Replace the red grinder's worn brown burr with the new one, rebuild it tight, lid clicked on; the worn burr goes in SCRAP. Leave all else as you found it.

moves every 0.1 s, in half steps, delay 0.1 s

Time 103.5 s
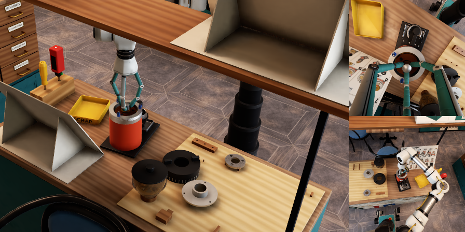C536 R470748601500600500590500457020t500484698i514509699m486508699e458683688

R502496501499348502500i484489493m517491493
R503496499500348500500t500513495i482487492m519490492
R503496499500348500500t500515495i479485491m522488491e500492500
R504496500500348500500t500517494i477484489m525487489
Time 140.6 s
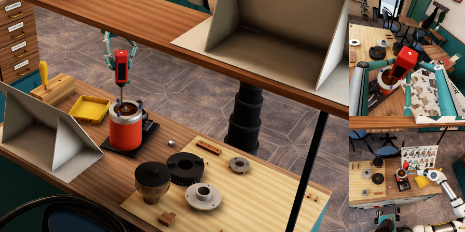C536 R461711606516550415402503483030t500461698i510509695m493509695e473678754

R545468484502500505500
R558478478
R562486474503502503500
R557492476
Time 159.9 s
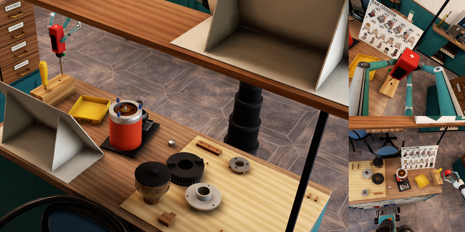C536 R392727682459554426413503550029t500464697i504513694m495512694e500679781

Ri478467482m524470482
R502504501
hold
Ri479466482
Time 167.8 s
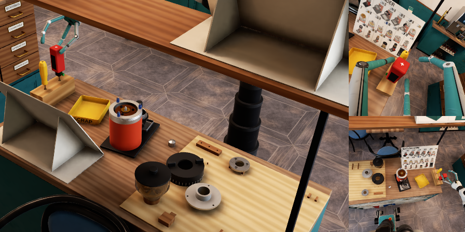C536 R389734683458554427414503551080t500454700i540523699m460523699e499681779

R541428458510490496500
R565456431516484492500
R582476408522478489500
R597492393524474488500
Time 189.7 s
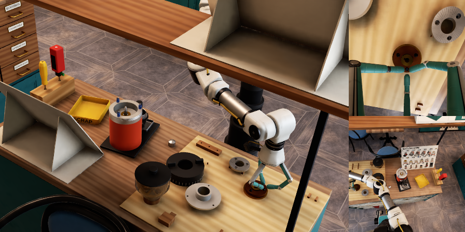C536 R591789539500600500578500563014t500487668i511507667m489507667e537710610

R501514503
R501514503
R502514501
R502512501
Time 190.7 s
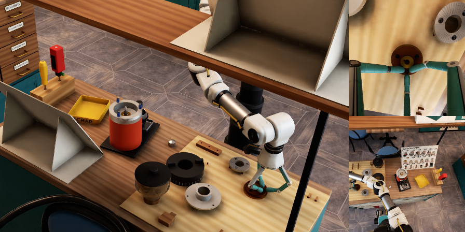C536 R591791539500600500578500563014t500487667i511507667m489507667e538712611

hold
R502498501t500502501i498499500m502499500
Rt500505500i496498500m504497500
Rt500505500i496498500m504497500
Rt500505500i496498500m504497500
Rt500505500i496497500m499500500
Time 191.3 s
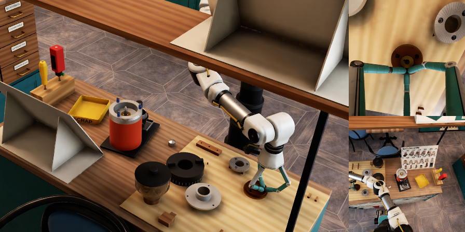C536 R591791539500600500578500563005t500492668i508505667m492505668e538711611

Rt500501498i498499498m503499498
Rt500502497i496497496m506497496
R502502501i496498497
Rt500502499
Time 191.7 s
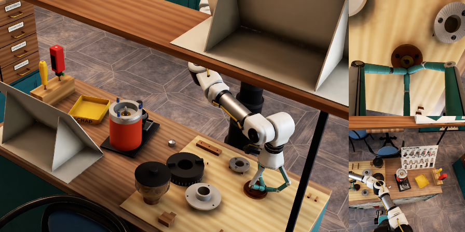C536 R591791539500600500578500563003t500494665i507504667m492504667e538711611

Rt500503499i495498497m506497497
Ri494497497
Rt500504498i493497496m507496496
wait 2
R501494503
R501484503
R500470504
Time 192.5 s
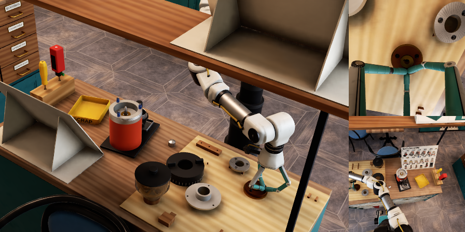C536 R591791539500600500578500563003t500494665i507504667m492504667e538711611

R497456512500498500500t500502500i496498498m505497498
R488456534500492500500
R478462560500484500500t500502499
R466472583500478500500m505498497
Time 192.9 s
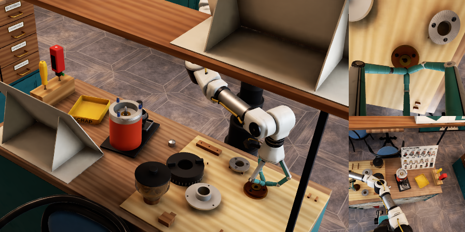C536 R590785543500600500575500566003t500494667i507503667m492504667e532710611

R462478599500474500500
R461486607500472500500t500503498i495498498
R462494610502472501500t500504497i494497497m506497496
R462506605502474501500t500505497m507497496
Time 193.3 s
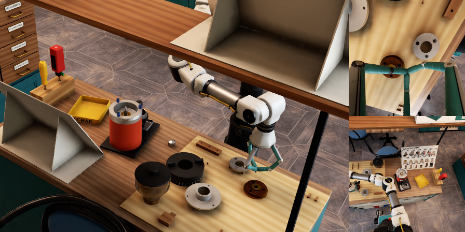C536 R584782558500600499565501576003t500494666i507504667m492504667e516712618

R465514596502476501500i493497496
R474520574503480499500
R484520550t500503498i496498498m505498497
R493514527
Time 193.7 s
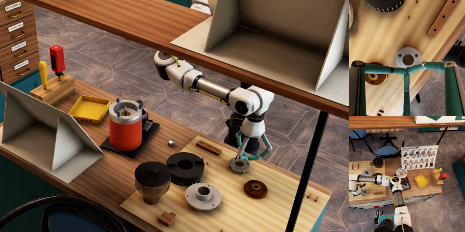C536 R579785571500600499556501583003t500494666i507504667m493504667e507715624

R499508513502496501500
hold
hold
hold
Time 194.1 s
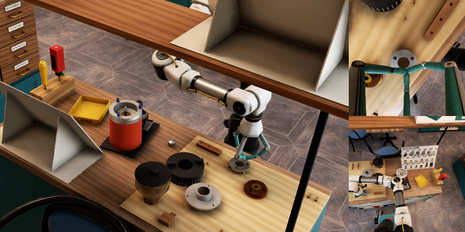C536 R579786573500600500555500584003t500494666i507504667m493504667e506716625

hold
hold
R503498499
hold
hold
R503498499
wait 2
R513498490
R522498483
R523498481
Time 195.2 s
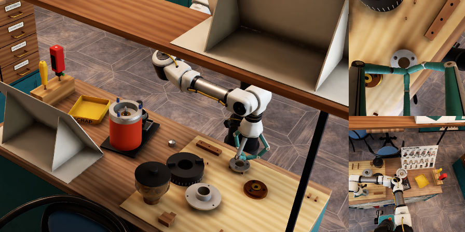C536 R579786572500600500555500584003t500494666i507504667m493504667e508715624

hold
hold
hold
hold
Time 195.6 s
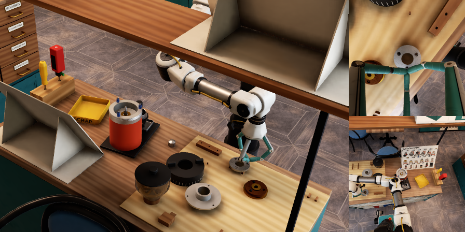C536 R581786570500600500555500584003t500494666i507504667m493504667e509715622

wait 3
R504502502
R503506503
R503510503
R501512503
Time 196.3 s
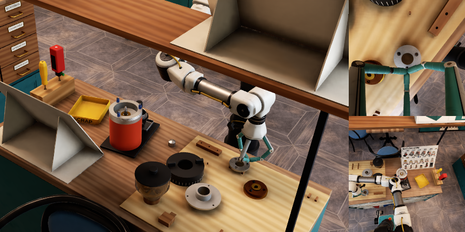C536 R581787570500600500555500584003t500494666i507504667m493504667e509716623

R502514501
R502514501
R502514501
R502514501
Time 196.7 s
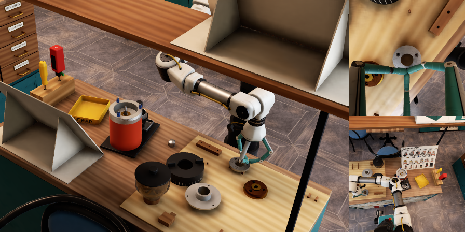C536 R581789570500600500555500584003t500494666i507504667m493504667e510717623

R502512501
R502498501t500504497i496497498
Ri495496498m505497498
hold
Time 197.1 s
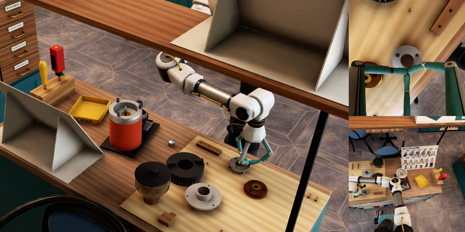C536 R581790570500600500555500584003t500494665i508504667m493504667e510717623

hold
hold
hold
Rt500503498
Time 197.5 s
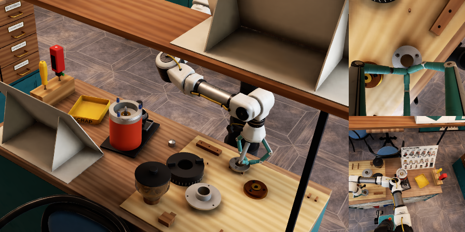C536 R581790570500600500555500584003t500494665i507504667m493504667e510717623

Rt500502499i498499499m502499499
Rt500499500i500501500m500501500
Ri501501500m499501500
Rt500498500i502501500m498501500
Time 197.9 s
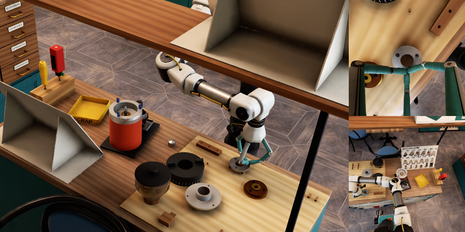C536 R581790570500600500555500584003t500493665i508504667m493505667e510717623

Rt500495501i504502500m496502500
Rt500495501
Rt500496501
Rt500498501
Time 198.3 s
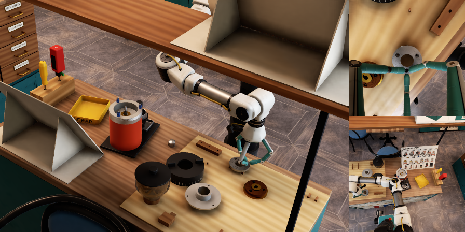C536 R581790570500600500555500584013t500487666i511506667m489507667e509717623

Rt500499501
hold
R503486497500490500500
R504470491500476500500
R505458476500446500500
R509458463500412500500
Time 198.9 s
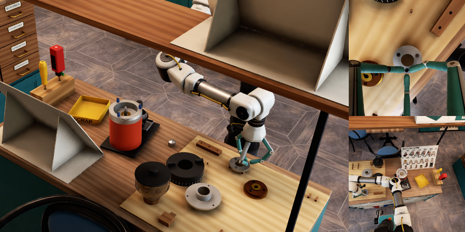C536 R581787569500600500549500587014t500487667i511506667m489507667e510715622

R509462450500382500500
R511470442500364500500
R510480439499356502500
R510492437500352500500
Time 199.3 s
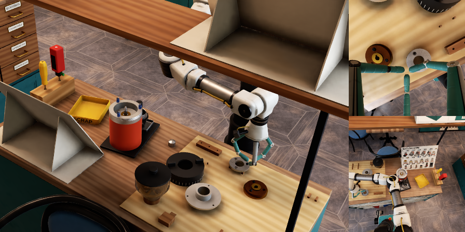C536 R582782563500600500500500600014t500487667i511506667m489507667e512709618

R511506440500356500500
R510520444500362500500
R509526452498384499500
R504526463498408499500
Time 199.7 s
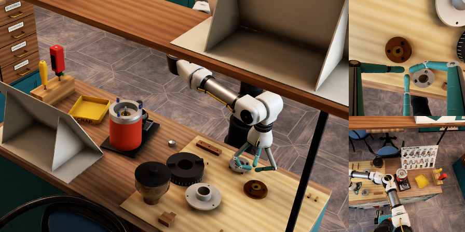C536 R583783554500600501430499572014t500487667i511506667m489507667e519703614

R505518476498440499500
R503510488
R504504495
hold
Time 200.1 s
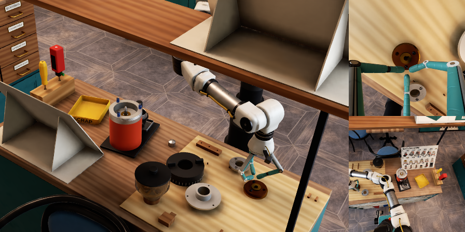C536 R584786548500600500407500537014t500487667i511506667m489507667e522703612

hold
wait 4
R502502501
R504506502
R504510502
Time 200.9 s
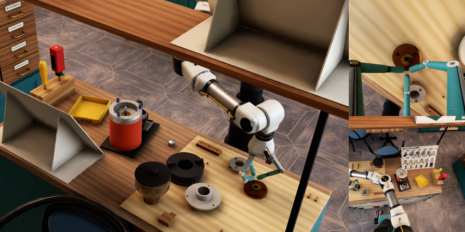C536 R584787548500600500407500537014t500487667i511506667m489507667e523703612

R504512502
R504512502
R502514501
R502514501
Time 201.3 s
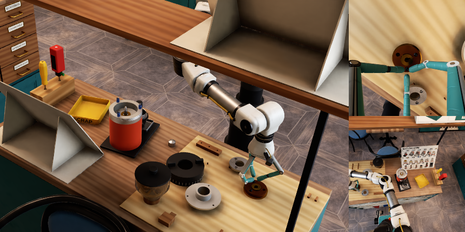C536 R584789548500600500407500537014t500487667i511506667m489507667e523705612

R502514501
R502514501
R502514501
R502512501
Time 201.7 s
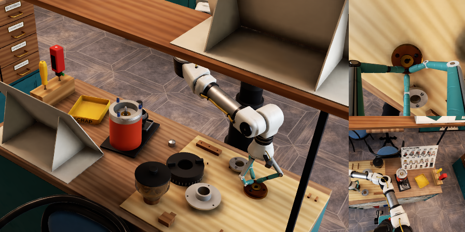C536 R584791548500600500407500537014t500487667i511506667m489507667e524706612

hold
R502498501t500499501
hold
hold
hold
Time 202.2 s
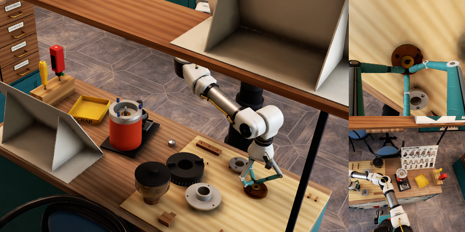C536 R584792548500600500407500537013t500487667i511506667m489507667e524706612

Rt500499501
Rt500499501
hold
R501500503t500504501i496498501m504498501
Rm504498500
Rt500505500i496498500m504497500
Rt500501500i499500500m501500500
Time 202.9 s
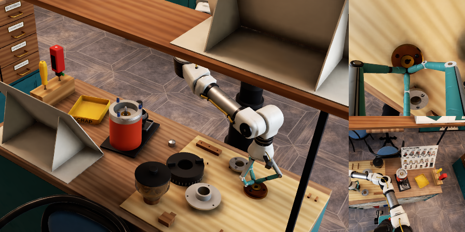C536 R584791548500600500407500537006t500491667i508504668m492505668e524706612

Rt500502499i497499498m503499498
Rt500503498i495497497m505498497
hold
hold
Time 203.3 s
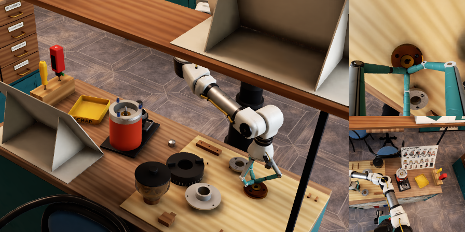C536 R584792548500600500407500537003t500493666i508504667m493504667e524706612

hold
R502498501i495498497m504498498
R502492501t500502499i494497497m505497497
R502482501500498500500
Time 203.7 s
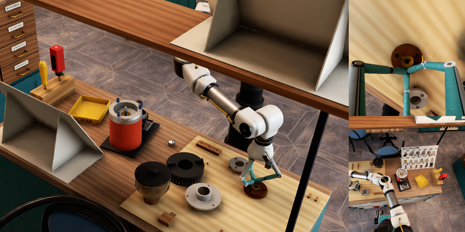C536 R584791548500600500407500537003t500493666i507504667m493504667e523706612

R500462506t500504498i493497496m507496496
R496446516500494500500
R483446541500488500500
R471458570500480500500
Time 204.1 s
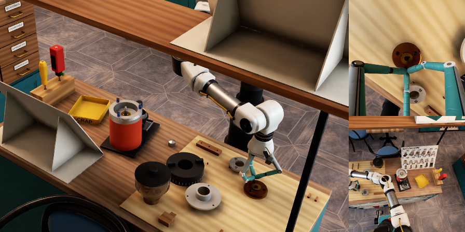C536 R583785550500600500406500534003t500493666i507504667m493504667e520703613

R460480594500474500500
R455496607500470500500
R454508609502470501500
R458514604502470501500
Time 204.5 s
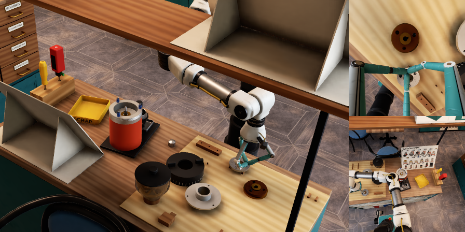C536 R577783565500600499402500520003t500493666i507504667m493504667e506702619

R466516583502476501500
R478516560502484501500
R489510532502490501500
hold
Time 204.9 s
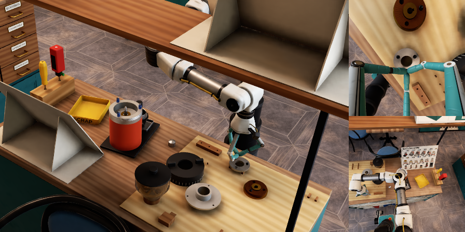C536 R572786576500600499400500509003t500493666i507504667m493504667e498703625

hold
R501500503502500501500
Rt500504497i494496496m507497496
hold
R504498502
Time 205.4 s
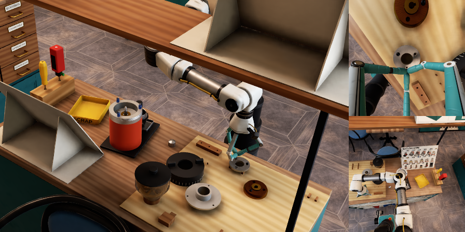C536 R571786577500600500400500508003t500493666i507504667m493504667e498703625

hold
hold
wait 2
R503502499
R504508500
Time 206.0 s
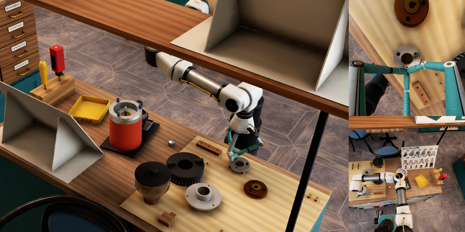C536 R572786577500600500400500509003t500493665i507503667m493504667e498703625

R504512500
R504514500
R503514499
R502514501
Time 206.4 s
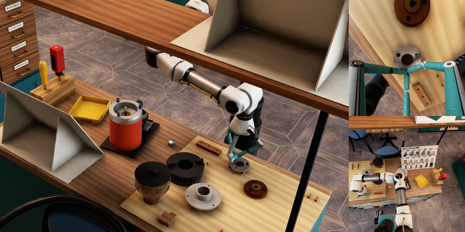C536 R572788577500600500400500508003t500493665i507503667m493504667e498704625

R502516501
R502514501
R502498501
hold
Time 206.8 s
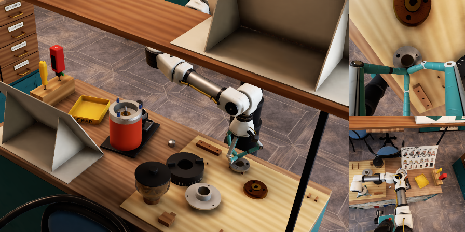C536 R572789577500600500400500509003t500493664i507504666m493504666e499704625

hold
hold
hold
hold
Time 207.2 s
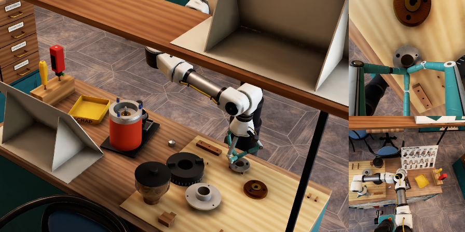C536 R572789577500600500400500509003t500493665i507503667m493504666e499704625

hold
R502502501
R502506501
R502510501
R502498501
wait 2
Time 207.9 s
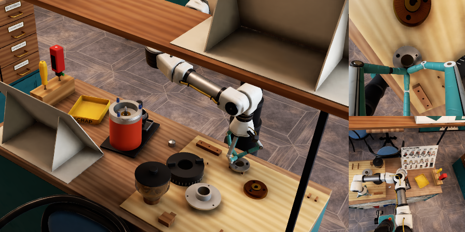C536 R572789577500600500400500508003t500493665i507503666m493504666e499704625

hold
hold
hold
hold
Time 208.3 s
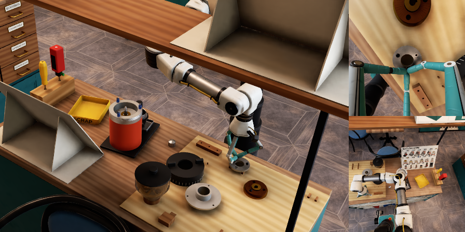C536 R572789577500600500400500508003t500493665i507503667m493504666e499704625

R502502501
R502506501
R502510501
R502498501
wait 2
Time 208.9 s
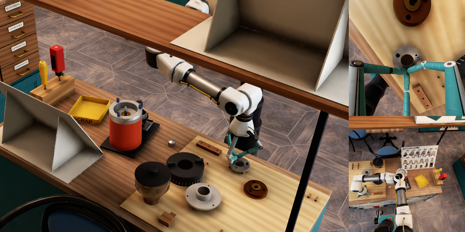C536 R572789577500600500400500508003t500493665i507503666m493504666e498704625

hold
hold
hold
R504492500
R504488500
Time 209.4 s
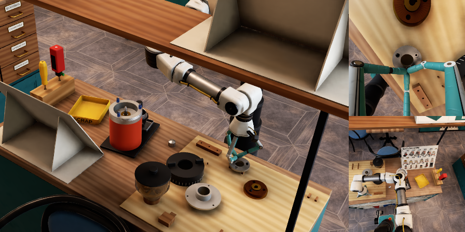C536 R572789577500600500400500509003t500493665i507503667m493504666e498704625

R504482500
R502482501
R502486501
hold
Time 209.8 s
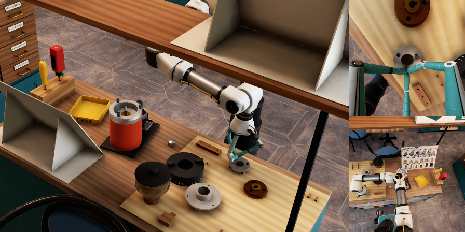C536 R572787577500600500400500508003t500493665i507503667m493504666e498703625

hold
hold
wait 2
Ri494496497m506496497
hold
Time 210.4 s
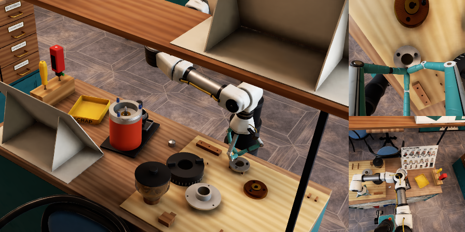C536 R572786577500600500400500509003t500493665i507503667m493504666e498703625

hold
R502500501
R502504501
R502508501
R502512501
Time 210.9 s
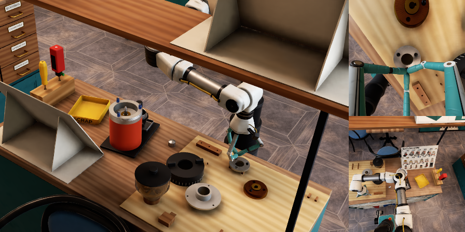C536 R572787577500600500400500508003t500493665i507503667m493504666e498703625

R502514501
R502514501
R502514501
R502514501
